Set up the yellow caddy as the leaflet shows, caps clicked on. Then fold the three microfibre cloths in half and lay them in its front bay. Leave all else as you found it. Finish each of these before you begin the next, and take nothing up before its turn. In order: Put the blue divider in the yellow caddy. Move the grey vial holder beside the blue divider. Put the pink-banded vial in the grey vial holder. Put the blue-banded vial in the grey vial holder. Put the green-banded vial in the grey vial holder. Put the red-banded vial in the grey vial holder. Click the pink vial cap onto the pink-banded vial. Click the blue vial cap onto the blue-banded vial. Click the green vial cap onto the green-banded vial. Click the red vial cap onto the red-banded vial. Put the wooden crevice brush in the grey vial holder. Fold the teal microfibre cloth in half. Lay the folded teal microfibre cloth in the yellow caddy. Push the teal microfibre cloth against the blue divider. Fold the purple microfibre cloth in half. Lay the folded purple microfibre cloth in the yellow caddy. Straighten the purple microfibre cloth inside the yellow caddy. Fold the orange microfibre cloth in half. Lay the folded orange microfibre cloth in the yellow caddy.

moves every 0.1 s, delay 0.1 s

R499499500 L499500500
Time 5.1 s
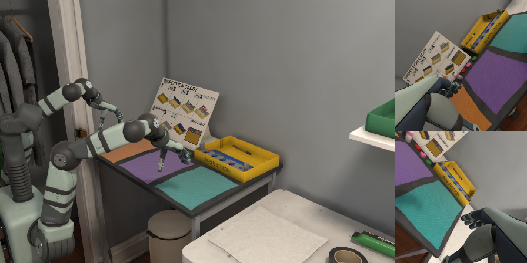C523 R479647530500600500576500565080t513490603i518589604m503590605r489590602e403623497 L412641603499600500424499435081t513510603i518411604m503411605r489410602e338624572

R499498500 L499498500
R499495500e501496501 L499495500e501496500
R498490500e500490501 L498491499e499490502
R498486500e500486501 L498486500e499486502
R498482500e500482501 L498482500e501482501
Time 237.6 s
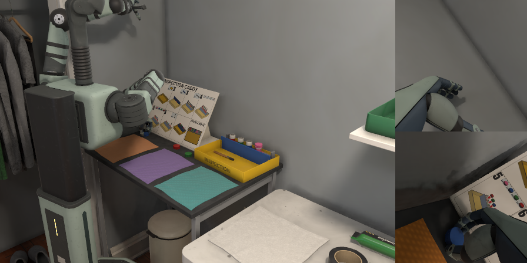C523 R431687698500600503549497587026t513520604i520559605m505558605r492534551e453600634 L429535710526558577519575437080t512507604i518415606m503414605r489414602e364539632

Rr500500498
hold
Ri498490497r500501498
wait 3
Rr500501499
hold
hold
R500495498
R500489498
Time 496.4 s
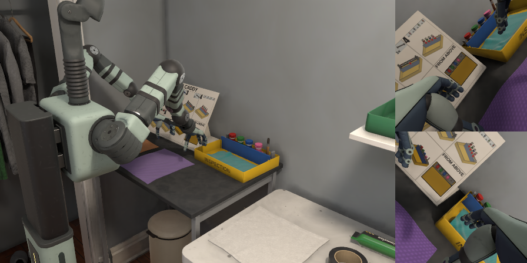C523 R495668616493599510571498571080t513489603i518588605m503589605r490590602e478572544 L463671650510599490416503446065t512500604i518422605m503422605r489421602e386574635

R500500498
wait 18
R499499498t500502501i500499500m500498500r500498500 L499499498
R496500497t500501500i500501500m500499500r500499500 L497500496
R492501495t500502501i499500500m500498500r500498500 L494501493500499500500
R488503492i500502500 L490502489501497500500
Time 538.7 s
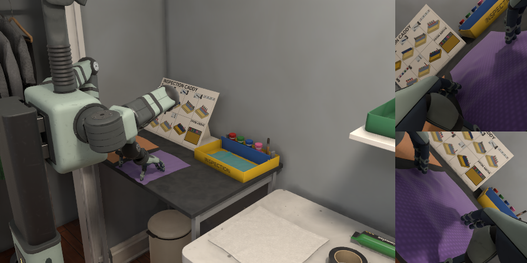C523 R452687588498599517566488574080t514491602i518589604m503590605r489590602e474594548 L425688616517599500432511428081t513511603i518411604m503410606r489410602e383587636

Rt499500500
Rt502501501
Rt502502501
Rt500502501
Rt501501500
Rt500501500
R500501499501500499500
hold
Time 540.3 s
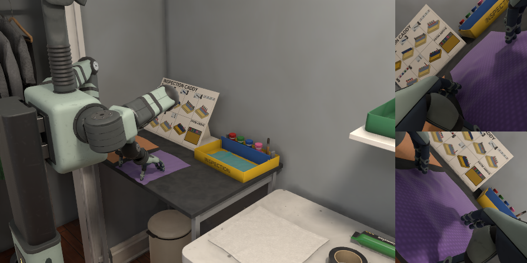C523 R452687588499599517566488574080t514493603i518589604m503590605r489590602e473594548 L425687616516599500432511428081t513512603i518411604m503410606r489410602e383587636

R504492501499501502500t499497501 L505493499499501501500t500499501
R506493503497503503500t496497500 L506494501497502503500t500497501
R508496503496504504500t500497500 L507495504496502504500
R509497504496504504500 L508497506496502505500
R508497504495503504500t501499500 L508498506496502505500
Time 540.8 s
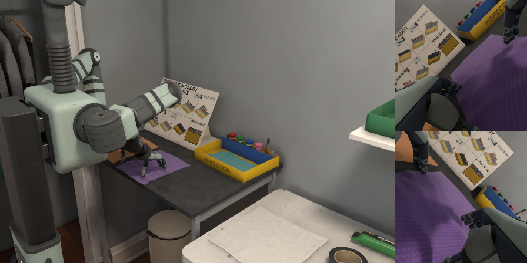C523 R454684589495599513569494572080t512490603i518589604m503590605r489590602e477590546 L427684617513599496429506429081t513511603i518411604m503410606r489410602e387576632

R508498504495503505500 L508498505496502505500
R507499504496504505500 L508499504496502505500
R507500504496503504500 L508500503496502504500
R506503503 L506503503498501503500
R504505502499501501500 L504505502
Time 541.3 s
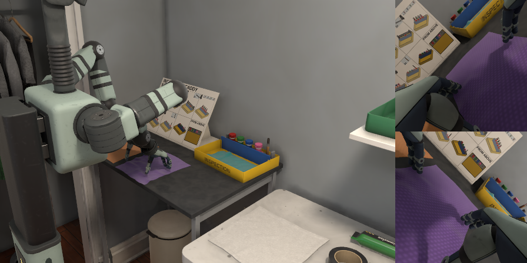C523 R458683592488599505573506568080t513489603i518589604m503590605r489590602e481588542 L432684620504599487427494432081t513510603i518411604m503410606r489410602e393569627

R502506500 L502505501
R502504500 L501503500500500500500
L500502499
hold
R500500498
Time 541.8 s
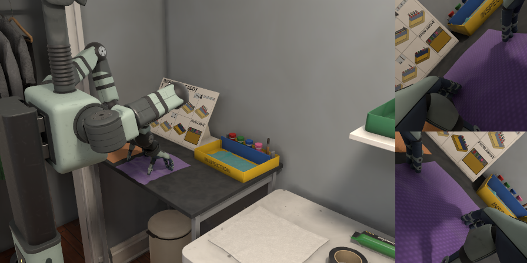C523 R460685593487599504573507568080t513489603i518589604m503590605r489590602e482590542 L433687621503599487427493432081t513510603i518411604m503410606r489410602e395571627

hold
hold
L500499499
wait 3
R499500499 L500500499
R499501499
L500501498
R500501499
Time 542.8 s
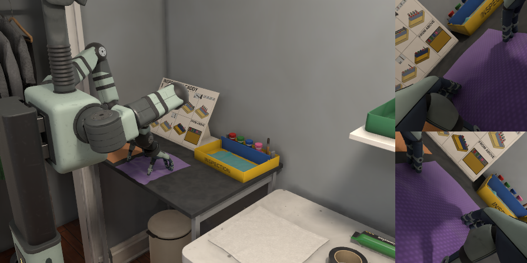C523 R460686593487599504573507568080t513489603i518589604m503590605r489590602e482590542 L433687621503599487427493432081t513510603i518411604m503410606r489410602e395571627

hold
R500501498 L500500499
R499501498 L500501499
R499501498 L499501498
R498501497 L498501497
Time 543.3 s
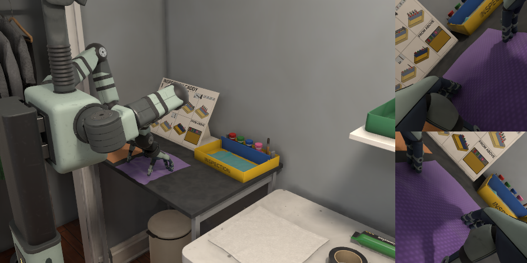C523 R460687593487599504573507568080t513489603i518589604m503590605r489590602e482591543 L433687621503599487427493432081t513510603i518411604m503411605r489410602e396572628

R497501497 L497501496
R496501496 L496501496m501501500
R496500496m500497501 L496500496
R496500496 L496500496m501504500
R496500495m500495501 L496500496m500504501
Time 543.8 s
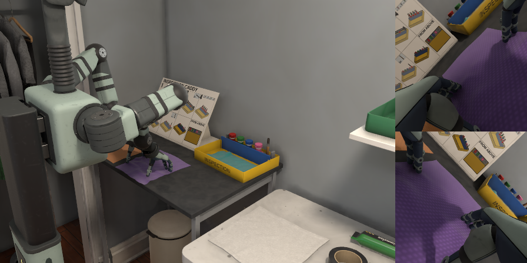C523 R459687592487599505574506567080t513489603i518589604m503593604r489590602e481591543 L432688620503599487427493432081t513510603i518411604m504407605r489410602e395572628

R496500495m500494501 L496500496m500504501
R497500496m500493501 L497500496
Lm500505501
Rm500494501 Lm499505501
hold
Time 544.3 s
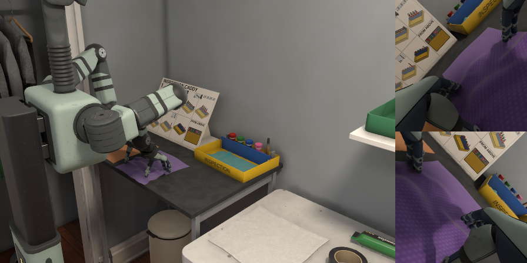C523 R457687591487599504573506568080t513489603i518589604m503591605r489590602e481591543 L431688619503599487427493432081t513510603i518411604m504408605r489410602e395572628

Rm500494502 Lm499506501
R499500499 L499499499
R499498499 L500497499
R500496500 L501495500m500505501
R502494501 L503493501m500501501
R505493503m500501499 L505493503m500497500
R508494505501500500500m500504499 L507495505501500499500
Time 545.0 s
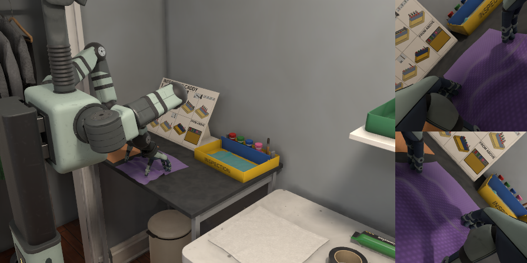C523 R457685591487599504573507568080t513489603i518589604m503585607r489590602e481590543 L431686620503599487427493432081t513510603i518411604m503414606r489410602e394570627

R509496506502500499500 L508497506501500498500m500497499
R509499507502500498500 L509498507502500498500
R509500507502500498500 L510499508502500498500
R510499507502500498500 L510500508502500498500
R510499507502500498500 L509500507501501498500
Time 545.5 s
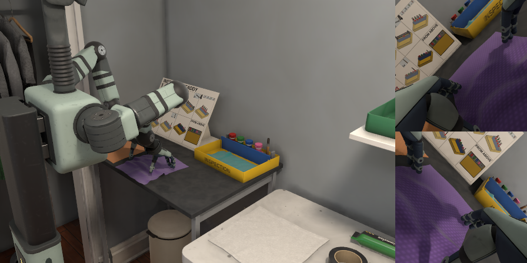C523 R462684596489599507573504568080t513489603i518589604m503589606r489590602e482589542 L436685624505599489426496432081t513510603i518411604m503411605r489410602e395570627

R509500507502500499500 L509500506501501498500
R507502505502500499500 L507502505501500498500
R505504504 L506504504502500498500
R504505502501500499500 L503505502
R502504500501500499500 L502505501
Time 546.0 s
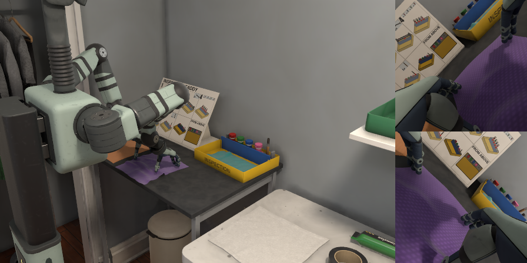C523 R467685600491599510574500568080t513489603i518589604m503589606r489590602e483590542 L440686628509599491426501433081t513510603i518411604m503410605r489410602e396572628

R500502500
R500501499
hold
hold
hold
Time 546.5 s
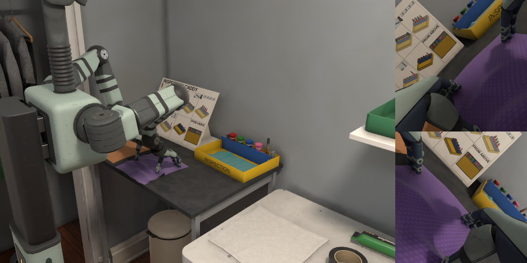C523 R467687600492599510574499568080t513489603i518589604m503589606r489590602e482591542 L441688628509599492426501433081t513510603i518411604m503410605r489410602e397574628

hold
R499501499 L500501499
R499504499 L500503498
R500505499 L500503498
R500504499m500501500 L500502499
L500502499
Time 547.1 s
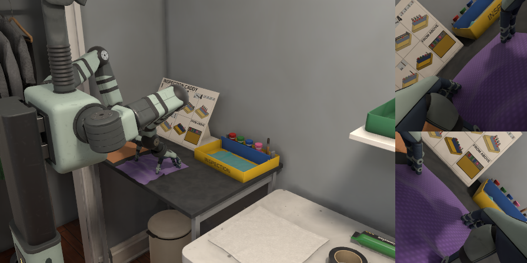C523 R467688601493599511574498568080t513489603i518589604m503589605r489590602e482592543 L441689628509599492426501433081t513510603i518411604m503410605r489410602e397575628

R500502498 L500502499500500500500m501501501
Rm500501500
L500502499
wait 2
R500502499t500503501i500499501m500498501r500497500 Lt500498501i500501501m501502501r500502500
R499502498t500509503i500495502m500496501r500494500 L499502498t500497501m501503501
Rt500520504i500489503m500493501 L498502497t500496501i500503501m500504500r500503500
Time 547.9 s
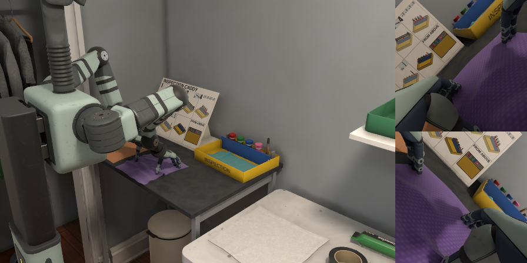C523 R467688600493599511574498568080t513490603i518589604m503590605r489589602e482592543 L441689628510599493426502433081t513511603i518412604m503411605r489410602e397575628

R498502497t500533503i499483503m500488501r500496500 L498502497t500489503i500504501m500503500r500504500
Rt501536501i499482502m500485501r500496500 L497502497t500475504i499512503m500507501
R499502497t501531500 L497502497t501463501i499518503m500511501r500504500
R500503498t501528498i500491500m500490500r500496500 L498502498t502461499i499518502m500511501
R502503499t501520497i500496499r500496500 Lt502466497i500513501
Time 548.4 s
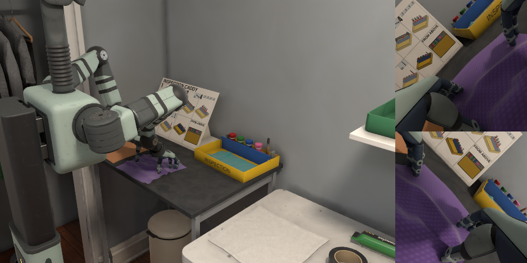C523 R466687599492599510573499568050t513511607i517568608m503578606r489581602e482592543 L440688627509599492426501433067t512499606i517423608m503414606r489416602e397575628

R502503500t501518495i500495498m500492499r500496500 L501503501t502472494i500509499m500507500r500503500
R502502500t501515494i500492497m500488499r500494500 L501502501t503469488i500518493m500521497r500505500
R500502498t500507496i500496498m500491499 L499501499t502483491i500513494m500518497
Rt499489501i501506500m500500501r500499500 L495501496t499509501i500497498m500507499r500502500
R495501494t499486502i501505500m500496500r500491500 L495500495t498521506i501491502m500504501r500513500
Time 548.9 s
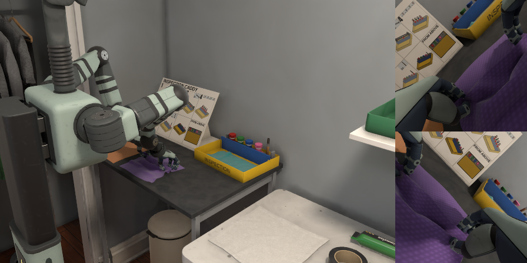C523 R466687600492599511574498568018t514532602i517558605m504568605r490574602e482592543 L440689627509599492426502433006t515459598i517448603m503433604r489421602e397575628

R495501494t499482502i501508500m500499500r500494500 L496499495t498527506i501487502m500498501r500511500
R497501496t499491501i500502500m499494500r500493500 L497500496t499516503i501495501m500504501r500511500
R498501497t500491500i500504500m499498500r500501500 L498501497t499511501i500494500m500501500r500501500
R498501496t500495500m499497500r500501500 L498501497t500504500i500499500m500503500r500501500
R497501496t500493500i500505500m499500500r500505500 L497501496t500507500i500496500m500499500r500497500
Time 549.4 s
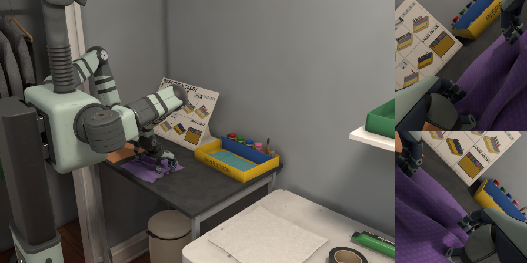C523 R465687599493599511574498568041t512514604i518566606m503569605r490567602e481592543 L439688626510599492426502433038t513484604i518435605m503433605r489434603e396575629

R497501496i500505500m500501500 Lt500511500i500494500m500496500r500494500
Rt500496500m500501500 Lt500511500m500496500
Lt500510500
Rm500499500 Lm500498501
Lm500498501
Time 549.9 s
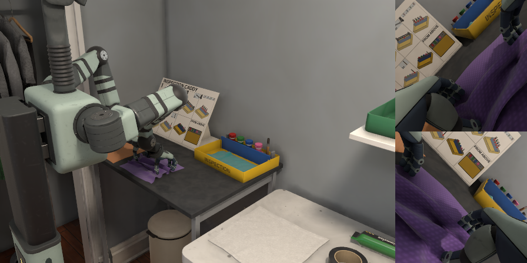C523 R464687598493599511574498568052t512507604i518572606m503572605r489572602e481592543 L438688625510599492426502433053t513494605i518428605m503429605r489428603e396575629

hold
Rm500499501 Li500501500m500499500r500501500
Lt500492500i500504500m500502500r500504500
Lt500483500i500508500m500505500r500506500
Lt501477498i499511499m500507499
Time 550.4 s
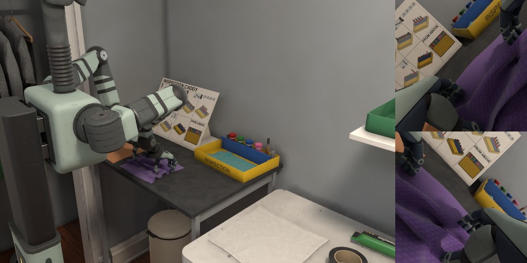C523 R464687598493599511574498568053t512507604i518572605m503573605r489572602e481592543 L438689625510599492426502433056t513497605i518429605m503428605r489428603e396575629

Lt501482498r500505500
Lt500489498i500505499m500508499r500507500
L500500499i500503500m500508500r500509500
Rm499499500 Lt499502500r500509500
Lt500503501
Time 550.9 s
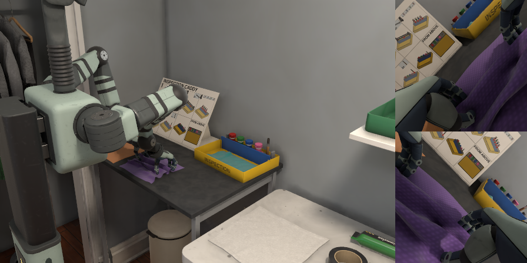C523 R464687598493599511574498568052t512507604i518572605m504572605r489572602e481592543 L438689625509599492426502433026t513477603i517440604m503436604r489438603e396575629

Lt500508502i500495501m500499501r500494499
Lt500510502i500491501m500493501r500489499
Lt500512501i500488501m500489501r500488500
Lt500513500i500491500m500486500r500490500
Rm500498500 Lt500514500m500487500
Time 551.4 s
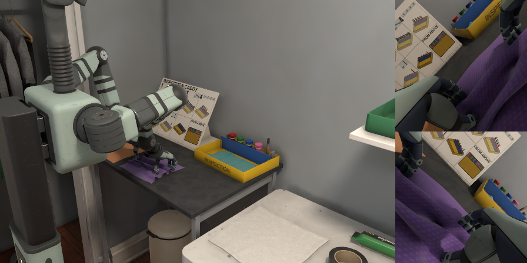C523 R464687598493599511573498568053t512507604i518572605m503573605r489572602e481592543 L438688625509599492426502433038t513484605i517433606m503435605r489433602e396575629

Lt499512499m500490500r500497500
Ri500501500m500499500r500501500 Lt499508499i500501500m500496500r500501500
R500499498 L499499498t499508499i500499500m500497500r500499500
R499497498 L499496499t499500500i501500500m500498500r500501500
R500494498t500499500i500501500m500500501r500501500 L500493499t500491501i500502500m500502501r500503500
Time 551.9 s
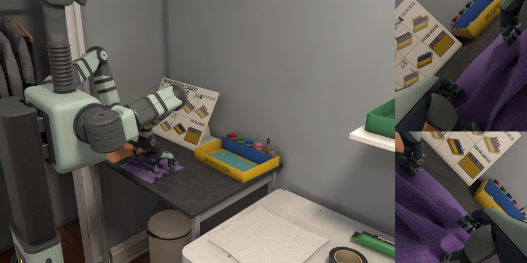C523 R464687598493599511573498568053t513507604i518572606m503572605r489573602e481592543 L438688625509599492426501433060t512498604i517429606m503423605r489428602e396575629

R500491499m500501500 L500490499t500498501i500497500r500499500
R500488499t500497500i500502500m500503500r500502500 L500487498m500503500r500496500
R500486498t500499500i499500500m500501500r500501500 L500484499t500503500
R499486497501500499500t500496500i500503500m500504500r500503500 L498485498501499499500t500505500i500495500m500497500r500494500
R497488497501499498500t500499500i500501500m500501500r500501500 L495488496502498498500t500502500i500498500m500498500r500497500
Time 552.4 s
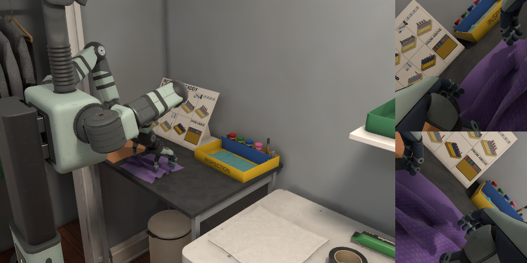C523 R464682598492599510574499568056t512505604i518574606m503574605r489574602e482588542 L438683625509599492426502433058t512496605i517426606m503425605r489426602e394569627

R494490495503496497500t500496500i500504500m500504500r500504500 L492492494503497497500t500505500i500495500m500495500r500495500
R491493493505493495500t500499500i500501500m500501500r500501500 L489494491504496496500i500497500m500498500r500498500
R491497492505493495500t500496500i500504500m500504500r500504500 L489498490505496495500t501505500i500495500m500495500r500495500
R492501493504495496500t500494500i500506500m500506500r500506500 L490502491504497495500t501507499i500493499m500493500r500493500
R494506494t500491500i500508500m500509500r500509500 L492506493503498497500t500509499i500491499m500490500r500492500
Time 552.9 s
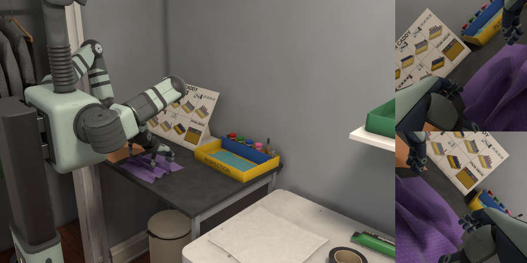C523 R461678595498599516567490573063t512502604i518577606m503577606r489577603e480585543 L434679622516599499430510429070t512502605i518419606m503420605r489420602e391569628

R495510495501499499500t500490499i500509499m500510500r500510500 L494510495r500493500
R497511496 L496512496t500504499
R497510497i500503499 L497512497
R497508497 L498509497
R498505497 L498506497
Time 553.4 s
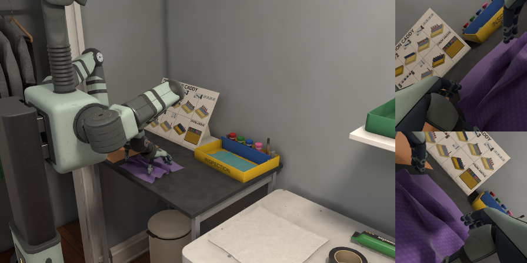C523 R459683594500598518565487574080t512490603i518588605m503589606r489590603e478589545 L431684620518598502432514428081t513511603i518412605m503410605r489410602e390578632

R499503497 L499503497
L499501498
hold
hold
hold
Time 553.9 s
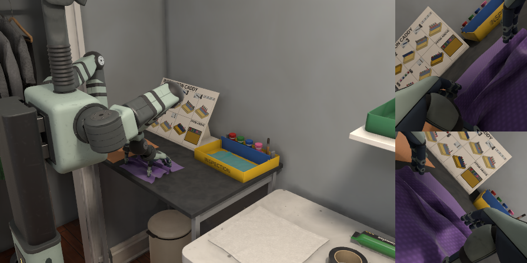C523 R458685593500598518565487574080t512489603i518589604m503589606r489590603e478590545 L430686620518598502432514428081t513511603i518412605m503410605r489410602e391581633

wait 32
R499500499501500499500 L500500498501500499500
R499501498502500498500 L500501498
R499501498502500498500 L499502498502500498500
R499501498502500498500 L498501499502500498500
hold
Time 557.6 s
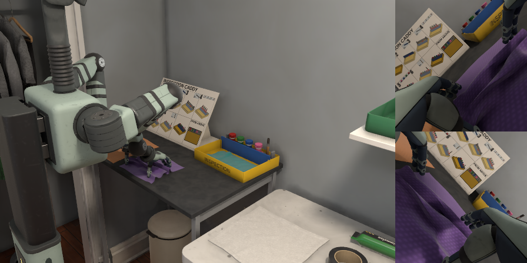C523 R458685593502598520565484574080t512489603i518589604m503589606r489590603e477591546 L431687620520598503432516428081t513511603i518412605m503410605r489410602e391583633

R499500499501500500500 L499500499501500499500
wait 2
Lt499500500
hold
R500500499
hold
R500500498
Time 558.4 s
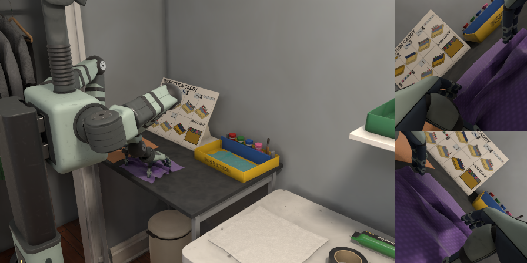C523 R458686593502598521565482574080t512489603i518589604m503589606r489590603e476592547 L430687620521598504433518428081t513510603i518412605m503410605r489410602e391585633

R500501499
hold
R499501498
R498501497 L499501498
R496500496 L497501496
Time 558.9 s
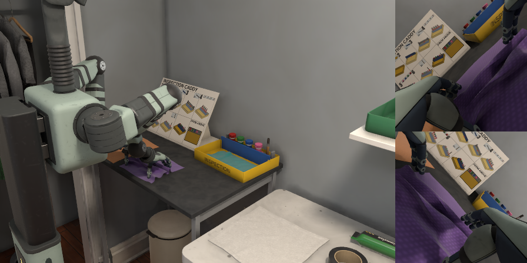C523 R458686593502598521565482574080t512489603i518589604m503589606r489590603e476592547 L430687620521598504433518428081t513510603i518412605m503410605r489410602e391585633

R495501495t501500500 L496500495t499501499
R495501495 L495501495
R494501495 L495501496
R494502495t501496499 L495501496
R493502494t502494498 L495501495
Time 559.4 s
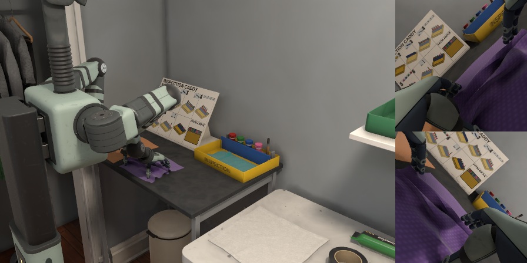C523 R457686592502598521565482574080t512494604i518589604m503589606r489590603e475593547 L429687619521598504433518428081t513506604i518412605m503410605r489410602e392588634

R493502494t502492498 L495501495
R493502494t502490497 L495502495
R493501494t502489497 L494501495
R493502494t502489496 L494501495
R494501494 L495502496
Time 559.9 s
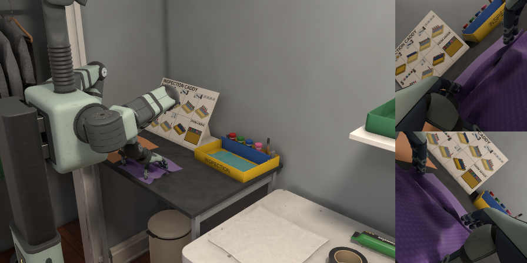C523 R455686590502598521565483574080t513492604i518589604m503589606r489590603e474594548 L427687617521598504433518428081t513505604i518412605m503410605r489410602e391592634

R494501494 L495502495t500506498
R494501495 L495501495
R494501495t500497499 L495501495t500506498
R494501495t500498499 L495501495t500504499
R494501495t500498499 L495501495t500502500
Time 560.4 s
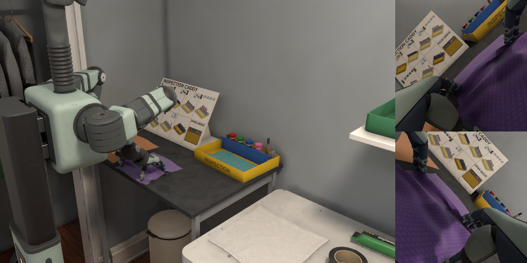C523 R452686588502598521565482574080t514487602i518589604m503589606r489590603e471595549 L425687616521598504433518428081t513506603i518412605m503410605r489410602e389598635

R494501495 L495502496t500502500
Rt500497499 Lt500502500
R497501497 L498502497
hold
Lt499505499
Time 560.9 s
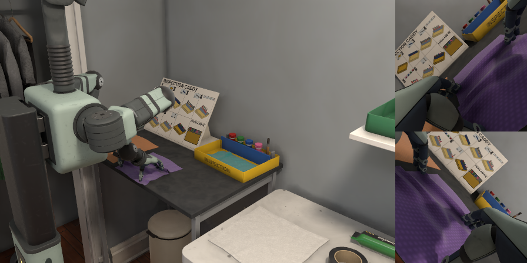C523 R451686587502598521565483574080t513489603i518589604m503589606r489590603e470596550 L423687615521598504433518428077t514501604i518412605m503410605r489410602e387602636

Rt500497498
hold
hold
hold
hold
hold
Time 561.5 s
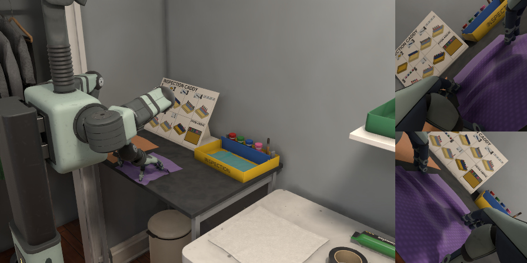C523 R451686587502598521565483574080t513490603i518589604m503589606r489590603e470596550 L423687615521598504433517428077t514501604i518412605m503410605r489410602e387602636

Rt501497499
hold
R499501498t502497499
Rt502496498
Rt502494497
Rt502492497
Rt501493497
Rt501495498 L499501499
R500498499t500497498 L499500499e494500502
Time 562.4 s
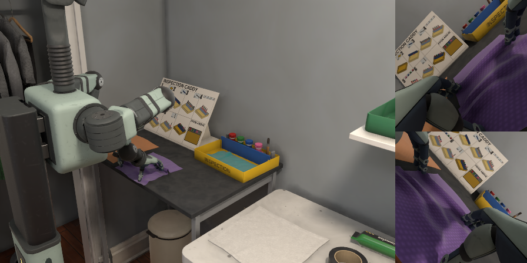C523 R451687587502598521565483574080t515485601i518589604m503589606r489590603e470596550 L423687615521598504433517428077t514501604i518412605m503410605r489410602e387602636

R500496499t500498499 L499498499e491500502
R500493499t500501501 L499494498e491496503
R501491499t498505503 L500491498t499504500e492492502
R502491500t498506503 L501490499t499505500e492487502
R503492501 L503491499e498484501
